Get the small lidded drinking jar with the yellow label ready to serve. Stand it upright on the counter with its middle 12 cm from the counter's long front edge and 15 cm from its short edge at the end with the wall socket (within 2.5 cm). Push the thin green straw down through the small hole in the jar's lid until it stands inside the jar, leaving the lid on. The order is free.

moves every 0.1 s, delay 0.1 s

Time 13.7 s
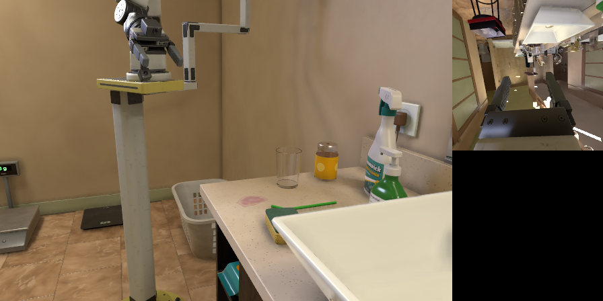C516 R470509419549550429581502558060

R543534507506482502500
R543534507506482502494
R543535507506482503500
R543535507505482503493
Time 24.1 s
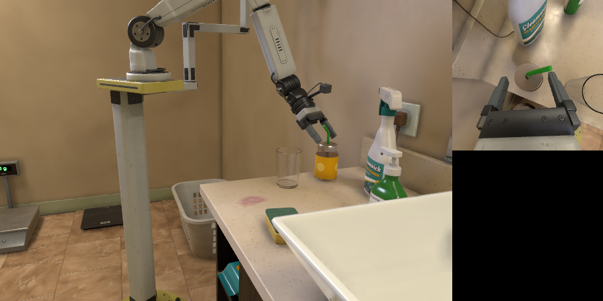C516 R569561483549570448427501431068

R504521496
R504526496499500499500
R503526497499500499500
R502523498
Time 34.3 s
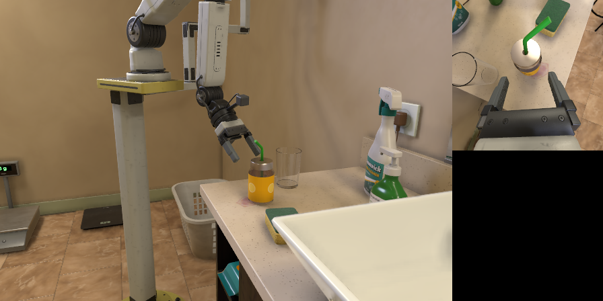C516 R510563453549570448427500431068

R493485508
R497493504
hold
hold
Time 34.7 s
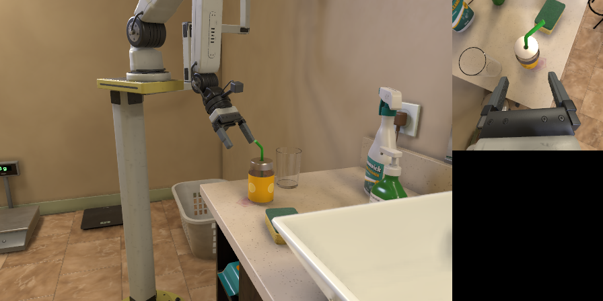C516 R507557457548572449427500431068

hold
hold
hold
hold
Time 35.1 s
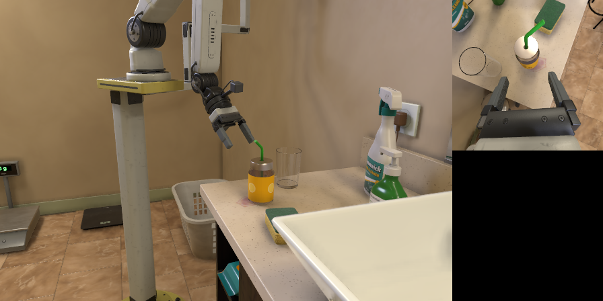C516 R507557457548572449427500431068

hold
hold
hold
hold
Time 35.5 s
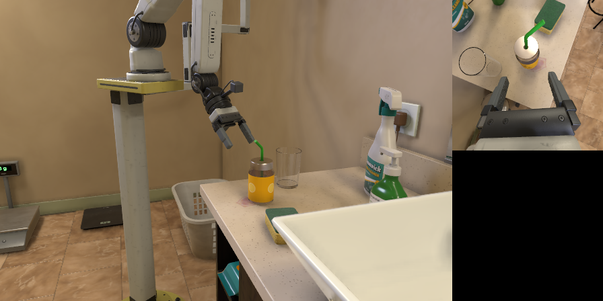C516 R507558457548572449427500431068

done
